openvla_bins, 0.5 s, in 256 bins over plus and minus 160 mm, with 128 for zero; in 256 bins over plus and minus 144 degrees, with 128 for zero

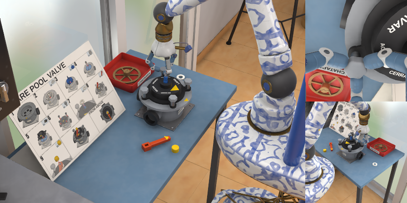R 41 -113 1796, 1 77 64, -67 48 -56, 23, tips 0 -20 132, 16 9 131, -16 10 132. Base. Camera 1195, 0 -76 -64

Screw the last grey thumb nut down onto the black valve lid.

128 127 128 128 170 164 15 128 128 128 128 128 128 128 128 128 128 128 128
